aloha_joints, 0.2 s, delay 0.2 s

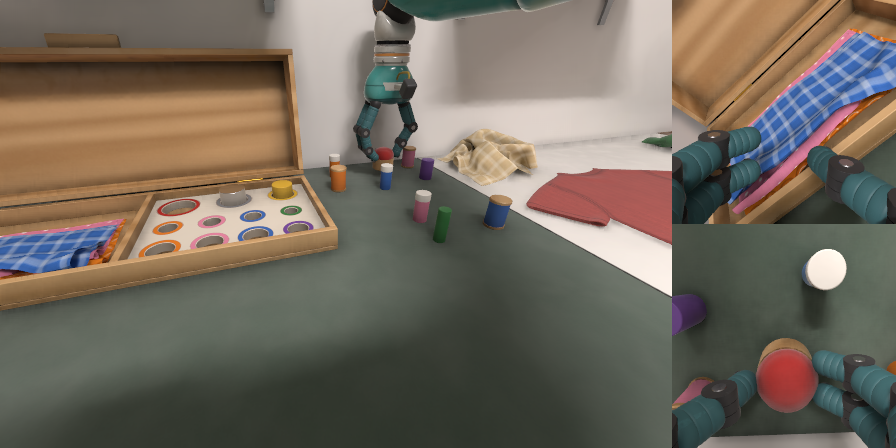R joints 90 49 -55 42 76 -88 -73, 659 -352 49, 0 -1 -100, 11 99 -1, 34, tips 0 -25 145, 12 26 147, -12 26 146. L joints 15 3 8 139 11 -69 39, 485 243 84, 88 -10 -47, -41 -66 -63, 29, tips 0 24 145, 12 -23 147, -12 -23 147. Torso joints 415. Base. Head -24 30. Camera 183 -37 210, 79 -35 -50, -41 -91 0
[0.254, 0.059, 0.145, 2.432, 0.192, -1.209, 0.683, 0.23, 0.000, 0.024, 0.145, 0.012, -0.023, 0.147, -0.012, -0.023, 0.147, 1.568, 0.858, -0.957, 0.734, 1.326, -1.540, -1.276, 0.27, 0.000, -0.025, 0.145, 0.012, 0.026, 0.147, -0.012, 0.026, 0.146, 0.415, 0.000, 0.000, 0.000, -0.418, 0.524]

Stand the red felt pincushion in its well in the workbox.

[0.254, 0.059, 0.145, 2.432, 0.192, -1.209, 0.683, 0.24, 0.000, 0.024, 0.145, 0.012, -0.024, 0.147, -0.012, -0.023, 0.146, 1.581, 0.911, -0.937, 0.848, 1.335, -1.606, -1.226, 0.15, 0.000, -0.019, 0.143, 0.012, 0.020, 0.146, -0.012, 0.022, 0.145, 0.415, 0.000, 0.000, 0.000, -0.418, 0.524]
